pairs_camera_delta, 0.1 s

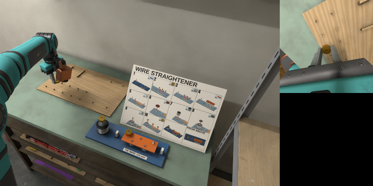R -451 -72 1043, -7 74 67, 54 -53 65, 28. Camera 763, 7 -74 -67

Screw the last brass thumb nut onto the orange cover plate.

position x=+65 y=+28 z=-34 rotation rx=+0.3 ry=-6.8 rz=-6.7 grip=-9
